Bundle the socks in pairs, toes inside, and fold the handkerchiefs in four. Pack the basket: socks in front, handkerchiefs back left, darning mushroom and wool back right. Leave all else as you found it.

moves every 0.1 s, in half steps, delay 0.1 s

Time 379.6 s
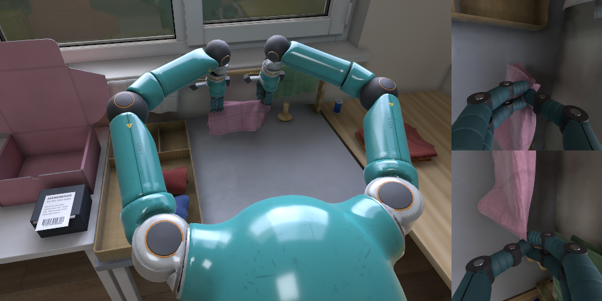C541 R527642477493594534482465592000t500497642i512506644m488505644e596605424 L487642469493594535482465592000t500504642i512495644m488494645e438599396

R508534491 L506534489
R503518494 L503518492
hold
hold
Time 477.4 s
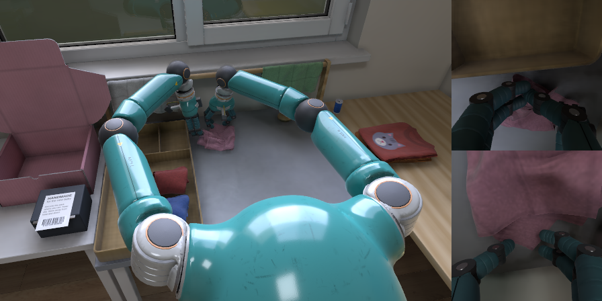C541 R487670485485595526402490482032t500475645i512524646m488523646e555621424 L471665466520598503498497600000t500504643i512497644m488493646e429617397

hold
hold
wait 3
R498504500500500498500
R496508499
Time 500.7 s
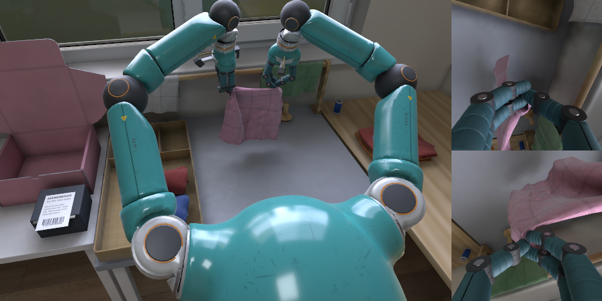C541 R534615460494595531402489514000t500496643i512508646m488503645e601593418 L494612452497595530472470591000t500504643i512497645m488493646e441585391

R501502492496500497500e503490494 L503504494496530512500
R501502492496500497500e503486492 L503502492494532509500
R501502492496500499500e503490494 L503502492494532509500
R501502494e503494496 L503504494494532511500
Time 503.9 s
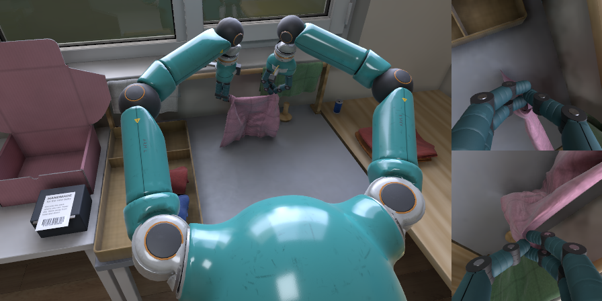C541 R535628471494595530409482538000t500496643i512508646m488503645e600596420 L495627462493595530525473593000t500504643i512497645m488493646e446593397

R508534463494514501500 L506536463492500499500
R508534463494514501500 L508536463494500499500
R506536463493516503500 L508536463494500499500
R506536463493516503500 L508534463494500499500
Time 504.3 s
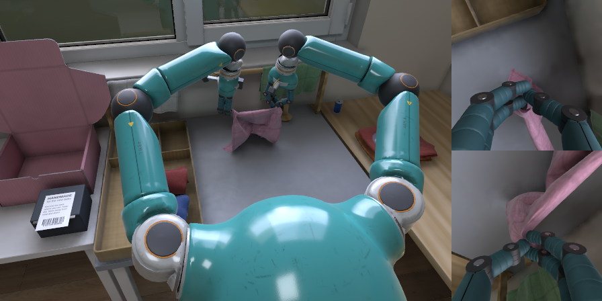C541 R536636463496596527414483549000t500496643i512508646m488503645e605599420 L496635454494596526525477594000t500504643i512497645m488493646e441596397

R508534463493516503500 L506536463494500499500
R506534463494514501500e517504495 L506536464494500499500e486508498
R506534463494514501500 L508536465492500499500
R506534463493514503500 L508536463492500497500
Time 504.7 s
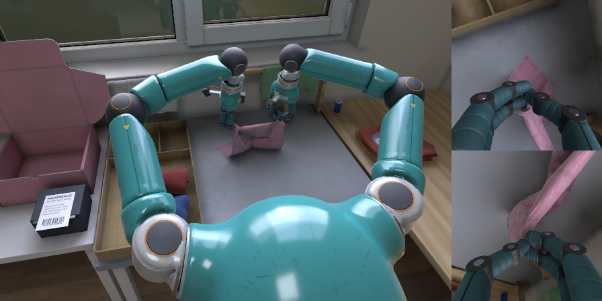C541 R538644454497597523421484559000t500496643i512508646m488503645e609601419 L498643446495598522524480595000t500504643i512497645m488493646e438599396

R508536463491516503500 L508536463494500497500
R508536463493516503500 L508534463494500499500
R506534463493514503500 L508536463494500499500
R506536463493514503500 L506536463494500499500
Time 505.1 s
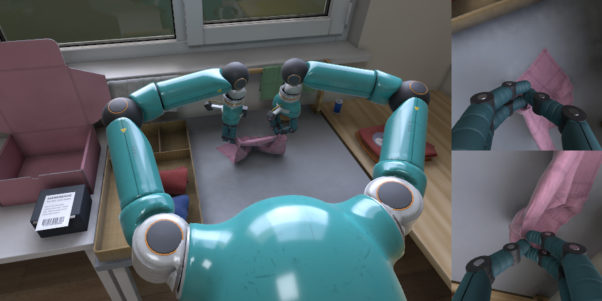C541 R540651446498598518429485569000t500496643i512508646m488503645e613604418 L500651438496598517524485596000t500504643i512497645m488493646e435602396

R506536464494516501500 L506536464494500499500
R508534463492516501500 L508536465492500499500
R508534463491514503500 L508536463492500499500
R506534463493514503500 L508536463494500499500
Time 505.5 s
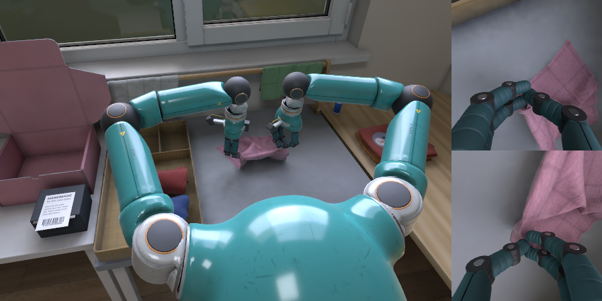C541 R541659438498599513438489577000t500496643i512508646m488503645e616606417 L501659430497599512524489596000t500504643i512497645m488493646e433606396

R506536463494516501500e511504496 L506536463494500499500
R506534463494516501500 L506534463494500499500
R509530461495516503500 L509532461494500499500
R509528459497520504500 L509528459
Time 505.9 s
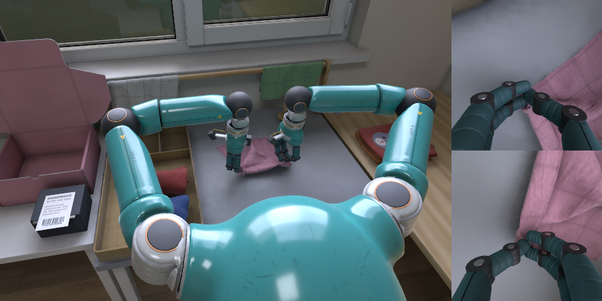C541 R543667429499600509447491585000t500496643i512508646m488503645e618608416 L503666421497600508524493597000t500504643i512497645m488494646e432609397

R509524457497524504500 L509526457e498502500
R506518463498522502500 L506520463
R505512472500516502500 L507514473
R503508484500508500500 L503508484
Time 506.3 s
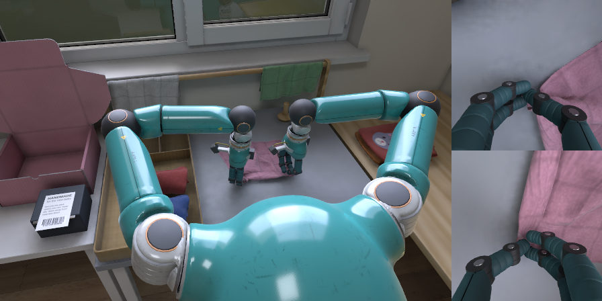C541 R545671421498600508462492592000t500496643i512508646m488503645e621609415 L505671413498600508524493597000t500504643i512497645m488494646e432611397

hold
L500500500
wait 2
L500500498m500508497
R502500498t500499500i500497499m500501500 L499500496t500496498i500502499m500505498
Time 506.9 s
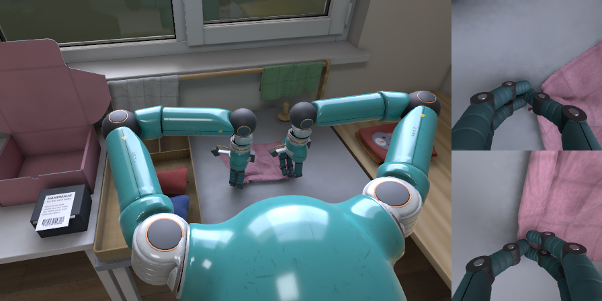C541 R545672420498600508464492593000t500496643i512508646m488503645e621610415 L505672411498600507524494597000t500504643i512497645m488494646e432611397

R503500494t500494502i500503500m500507502 L499500496t500505501i500495501m500498500
R503500494t500492502i500504500m500509502 L499500496t500508502i500492502m500495501
R503500496t500487502i500510500m500513501 L499500496t500515502i500487501m500489501
R505500497t500494501i500505501m500506501 L499500496t500508502i500493501m500494501
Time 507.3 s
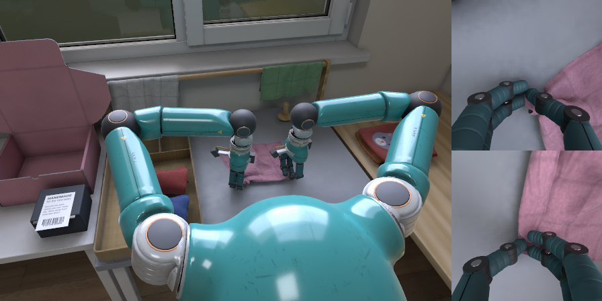C541 R545672419498600508464492593003t500490645i512510646m488509646e621610415 L505672410498600507524494597000t500509644i512492646m488491646e432611397

R505500497t500491500i500509500m500509500 L499500494t500510501i500490500m500491500
R503500496t500496500i500504500m500504500 L499500494t500503500i500495500m500496500
R503500494t500492500i500508500m500508500 L497500495t500507500i500492500m500492500
L499500496t500505500i500494500
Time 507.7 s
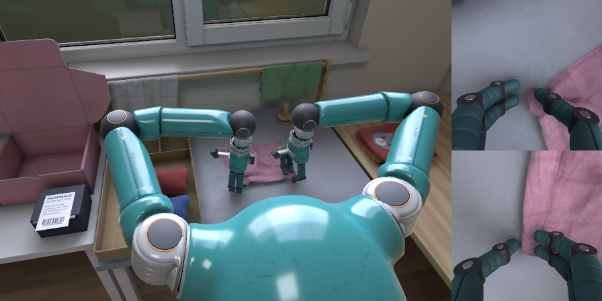C541 R546672418498600508464492593020t500481645i512518646m488518646e622610414 L504672409498600507524494597020t500519646i512482646m488482647e431611397

R502500498
L500500500
hold
hold
R500484498t500496500i500504500m500504500 L498484500t500504500i500496500m500496500
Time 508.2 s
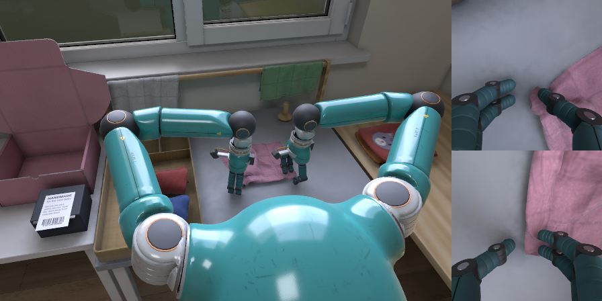C541 R547672418498600508464492593030t500476645i512523647m488523647e623610414 L504672409498600507524494597029t500524646i512477646m488477647e431611397

R502470500500502500500 L496468499
R503462507t500492500i500508500m500509500 L495458505500494498500t500509500i500492500m500492500
R503460517498504500500m500507500 L493458515498488498500
R501464529496508499500 L489464529496480499500i500495500m500495500
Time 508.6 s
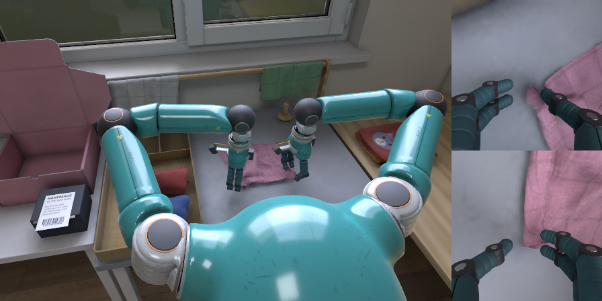C541 R547667418498600508464492593038t500472645i512527647m488527647e623607413 L503666409498600507522493597038t500528646i512473647m488473647e430608396

R500470538494510499500 L487470538496474499500
R497472544494512499500 L487472542494472497500
R496474546494512499500 L487474542494472497500
R496474546494512499500e485486506 L487474542494472497500
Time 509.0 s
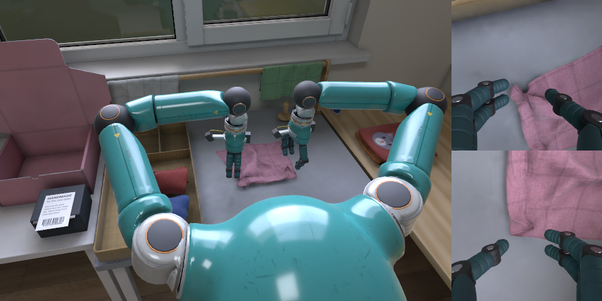C541 R547660426499600504471495596047t500467645i512531647m488532647e622606414 L501659417498600503505497600048t500533646i512469647m488469647e430606395

R497474544496512499500e485488506 L489476541496474499500
R498478536498510500500 L490480533496478499500
R499486528498506500500 L492484525498482500500
R499490516498504500500 L496490513500490500500
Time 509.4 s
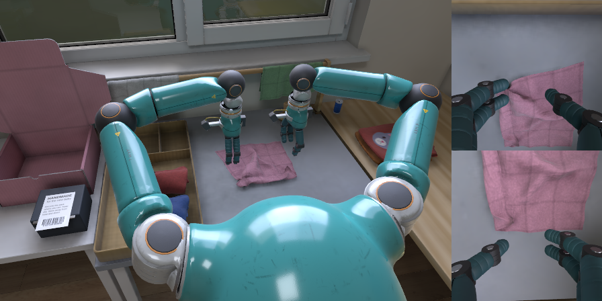C541 R546654435500600501479499598047t500467645i512531647m488532647e618604415 L499654425500600499485501599048t500533646i512468647m488468647e431604395

L499498504
hold
hold
R498510500t500508500i500495500m500491500 L506508501t500491500i500508500m500505500
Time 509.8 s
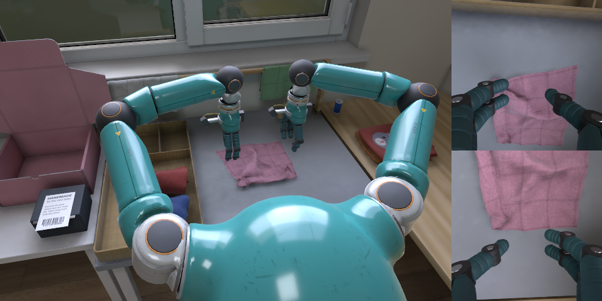C541 R546653437500600500481500598047t500467645i512531647m488532647e617604415 L498653427500600499481501598048t500533646i512468647m488468647e431604395

R496520499t500510500m500489500 L510518502500502500500t500489500i500510500
R494526497t500505500i500495500m500495500 L514526500t500494500i500505500m500505500
R492530497t500505500i500495500m500495500 L516528501500502500500t500495500i500505500m500505500
R490532496i500495500 L518530501500504500500m500505500
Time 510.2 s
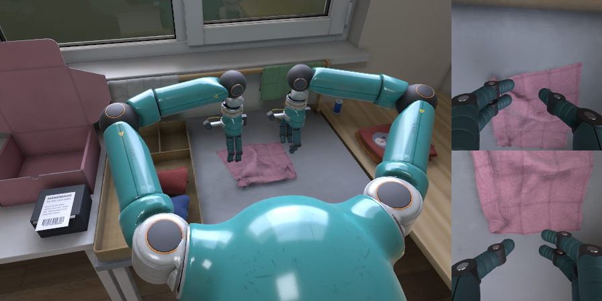C541 R545657436500600500481500598033t500475646i512527647m488524647e617605416 L500657427500600499482501598033t500525646i512476647m488473647e432605396

R492532499t500501500i500499500m500499500 L518532501i500501500m500501500
R494532499t500505499i500497499m500496499 L516532503500502500500t500495498i500504499m500504499e513510508
R496532497t500501500i500498500m500499500 L512532502t500500499i500501500m500503500e507510505
R496532499 L508534499t500501500e501512504
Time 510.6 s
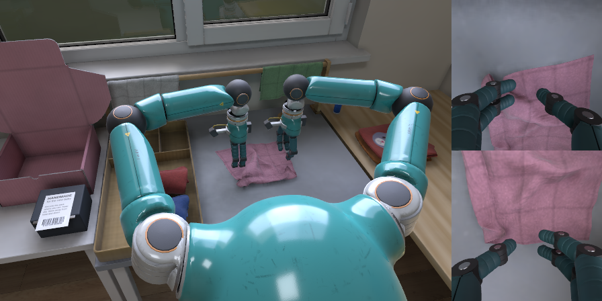C541 R543664436500600500481500598027t500479645i512523646m488521646e616608417 L504664427499600499484501599026t500521645i512479646m488477646e435608398

R498532500 L502536498m500501500
R500526500t500499500i500499500 L500526502
R500520498 L500520500
R500510500 L500512500
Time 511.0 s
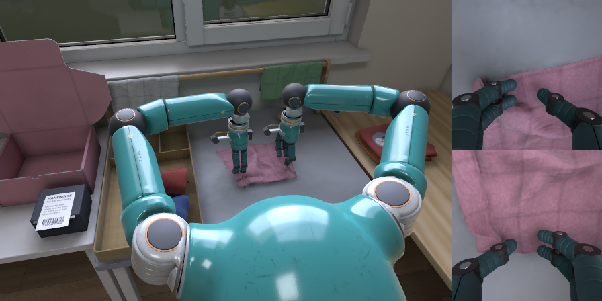C541 R543671436500600500481500598026t500478645i512522647m488521647e616611418 L505670427500600499484501599027t500522645i512479647m488479646e436611399

hold
hold
hold
R501504496t500497500i500502500m500503500 L500502498t500503500i500497500m500497500
R501508494t500495500i500504500m500504500 L501506496t500504500i500496500m500495500
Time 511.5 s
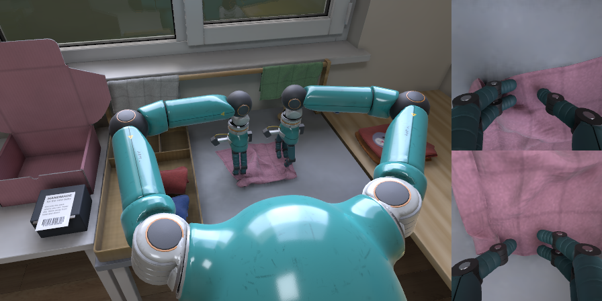C541 R543671436500600500481500598026t500478645i512521647m488521647e616611418 L505671427500600499484501599027t500522645i512479647m488479646e436612399

R501506492t500495500i500505500m500505500 L501508494t500505500i500495500m500495500
R501502492 L501504494m500496500
R501500492t500497500i500503500m500504500 L501500496t500503500i500497500m500497500
R501500494i500502500 L501500496
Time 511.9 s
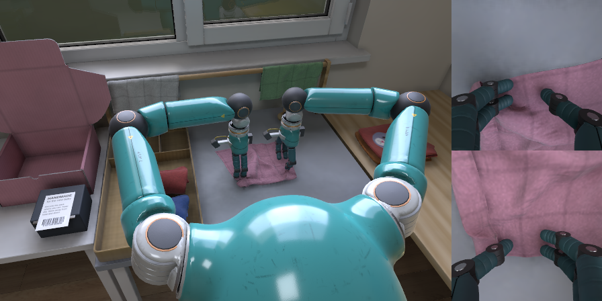C541 R543672434500600500481500598036t500473645i512526647m488526647e617612418 L505673426500600499484501599037t500527645i512474647m488474646e435613399

L500500498
hold
hold
R500502500 L500502500
R500506500 L500504500
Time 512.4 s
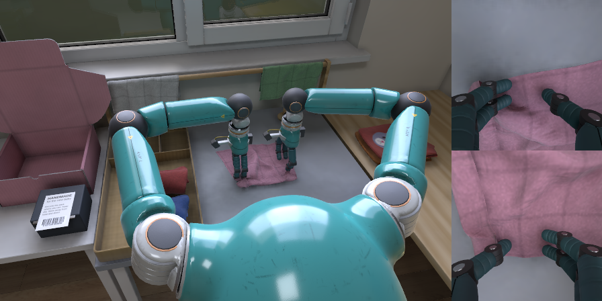C541 R543672434500600500481500598040t500471645i512528647m488528647e617612418 L505673426500600499484501599039t500529646i512473647m488472646e435613399

R500508500 L500508500
R500508500 L500508500
L500510500
Ri500501500
Li500499500
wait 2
Rt500501500i500499500m500499500 Lt500499500i500501500
Rt500505499i500497499m500496499 Lt500495499i500503500m500503500
Rt500508498i500494499m500494499 L500510500498502500500t500492498i500506499m500506499
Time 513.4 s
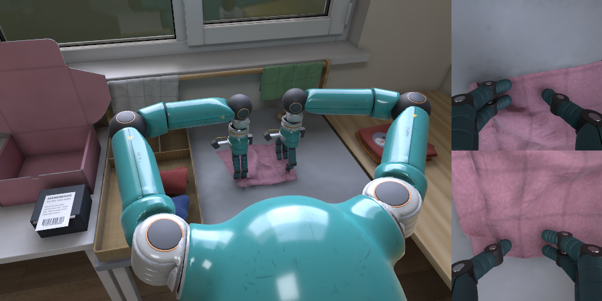C541 R543673434500600500481500598039t500471645i512527646m488528646e617612418 L505673426500600499484501599039t500529645i512472646m488472646e435613399

R500508500500500500500 L500508500
R502508500502500500500t500505499i500495499m500495499 Lt500494499i500505499
Rt500504500i500496500m500496500 L500508500t500496500i500504500m500504500
R500508498m500496500 L500508500498500500500t500497500
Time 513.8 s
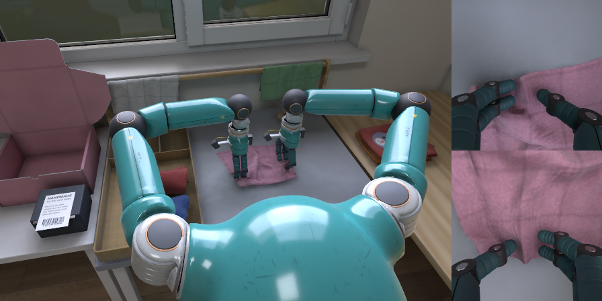C541 R544673434500600501481499598026t500479643i512522645m488522645e617612418 L505673426500600499485501599027t500521644i512478645m488477645e435613399

R500508500500500500500t500503500i500497500 Lt500497500i500503500m500503500
Rt500503500i500497500m500497500 Lt500496500i500503500m500503500
R502508500502500500500i500497500m500497500 Lm500503500
Rt500503500i500497500m500497500 L498510500496500499500t500496500i500503500m500503500
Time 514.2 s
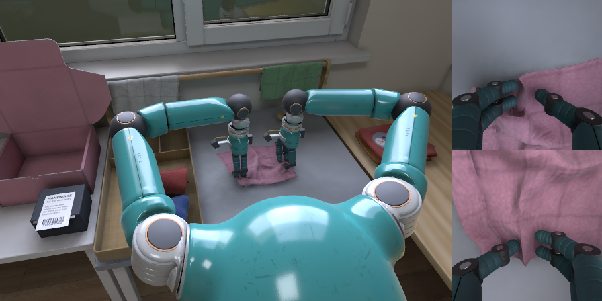C541 R543673434499600501481499598019t500482643i512518645m488519645e617612418 L505673426500600498485502599021t500519644i512481645m488481645e435613399

R500508500502500500500 Lm500503500
Rt500502500i500497500m500497500 L498508498496500501500t500496500i500503500
R502506500502500500500 L500510498496500501500m500503500
Rt500501501i500498500m500498500 L500510498t500496500i500502500
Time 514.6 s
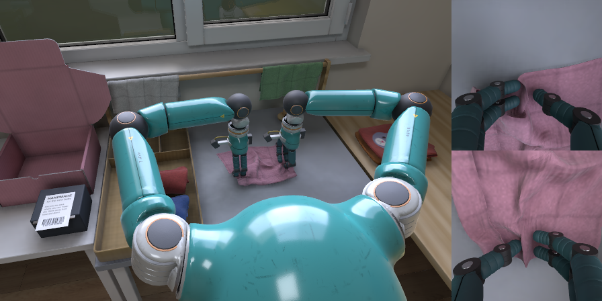C541 R543673433499600503481497598013t500485642i512516645m488516645e618612418 L505673426500600497485503599015t500516643i512484645m488484645e435614399

R500508500502500500500t500501501i500498500m500498500 L500508498496500499500i500502500m500503500
Rt500501501i500498500 Lt500497500i500503500
Rt500501501i500498500m500498500 L498510498496500499500t500497500m500502500
R502508502t500501501i500498500m500498500 Li500503500m500502500
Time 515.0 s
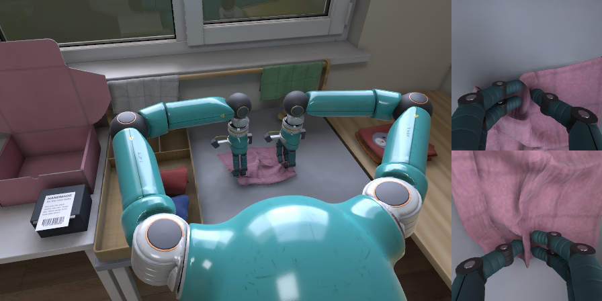C541 R543673433499600504481496598009t500488642i512514645m488514645e618612417 L505673426501600496484504599010t500513643i512487645m488486645e436614399

Ri500498500m500498500 Lt500497500m500502500
Rt500501500i500498500m500498500 Li500502500m500503500
Rt500501500i500498500m500498500 Lt500497500i500502500
Ri500498500m500498500 L500508498
Lt500497500i500502500m500502500
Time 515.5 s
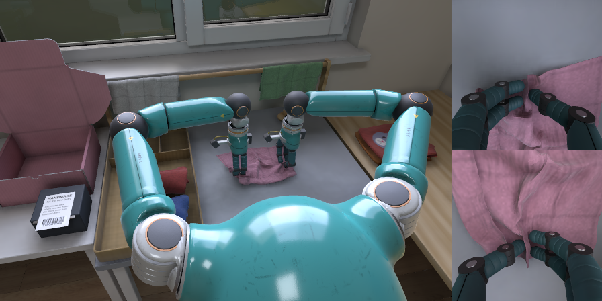C541 R543673433499600504481496598005t500490642i512511645m488511645e618612417 L505673426501600496484504599005t500511643i512489645m488489645e435614399

Rt500501501 Li500502500m500502500
Ri500499500m500499500
Ri500499500m500499500 Lt500498500i500502500m500503500
Rt500501500i500498500m500498500 Lt500498500
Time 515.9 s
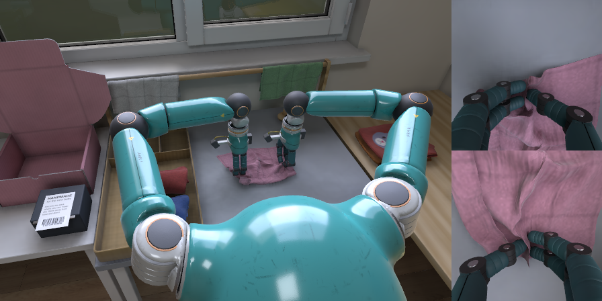C541 R543673434499600504481496598002t500491642i512510645m488510645e618612417 L505673426501600495484505599001t500509643i512491645m488490645e435614399

Li500502500
Lt500497499m500503499
Ri500499500m500499500
Ri500499500 Li500502499
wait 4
R502506500t500502500i500498500m500498500 Lt500496499i500503499m500504499
Rt500505499i500496499m500496499 Lt500493497i500505498m500506498
R500504500t500505498i500495498m500495498 Lt500492497i500506498
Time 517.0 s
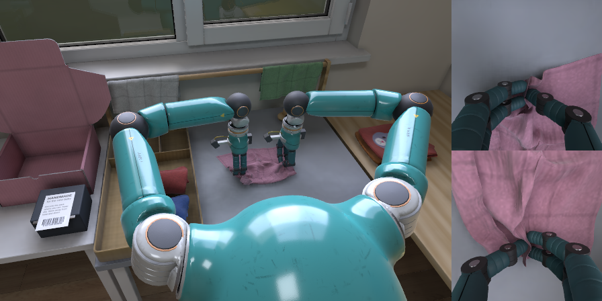C541 R543673434499600504481496598000t500493642i512508644m488508644e618612417 L505673426501600495485505599000t500508643i512492645m488492645e435614399

Rt500506498i500495498 Lm500506498
Ri500495498m500495498 L498506500
R502502500
Lm500507498
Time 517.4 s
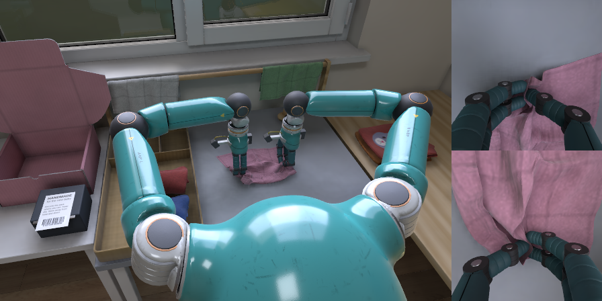C541 R544673434499600504481496598000t500495642i512507644m488507644e618612417 L505673426501600495485505599000t500507643i512492645m488492645e435614399

L500506498
hold
Lt500492496i500507497
R500500500 L498504500
R500488500498500500500 L498492500502498502500
R502474502494498499500 L498476500506494503500
R501460504494498499500i500494499 L498458502506494501500i500506498
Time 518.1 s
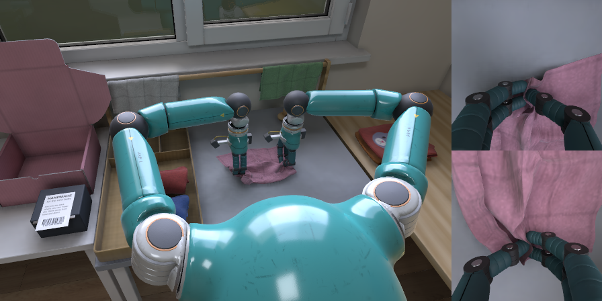C541 R544672433499600503481496598000t500495642i512507644m488507644e618612417 L505673426500600495484505599000t500507643i512493645m488493645e435613399

R501450508496500497500 L497450506504496501500
R498448510i500494498 L497448508502498500500
R500450512t500506497m500494498 L496450510
R500450512 L494450509
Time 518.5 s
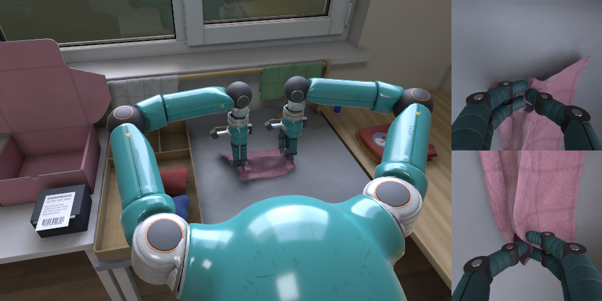C541 R544663435500600500480500598000t500494642i512506645m488507644e617608417 L504663427500600499481501598000t500507643i512493645m488493645e435608398

R500448512 L496448512
R500450510 L496450512
R500452512e492476497 L496450512m500506497
R497454518504500501500 L495454515504500501500
